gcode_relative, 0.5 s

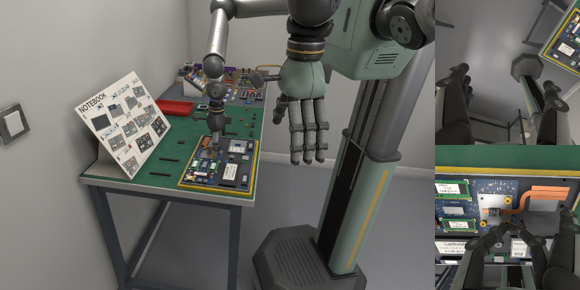R 464 -122 49, 0 0 -100, -25 -97 0, 0, tips 0 -8 145, 23 92 138, 0 5 145, -23 92 138. L 396 362 360, 0 0 -100, 1 -100 0, 126, tips 0 76 145, 23 -74 147, 0 -74 147, -23 -74 147. Base. Camera 615 799 620, -14 -84 -52, -99 16 0

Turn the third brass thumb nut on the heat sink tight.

T1 G91 G1 X0.0 Y-0.7 Z-5.7 A0.0 B0.0 C-52.0 S0.0
T1 M100 (ring) 0.0 -1.0 0.6
T2 G91 G1 X0.2 Y-0.4 Z0.1
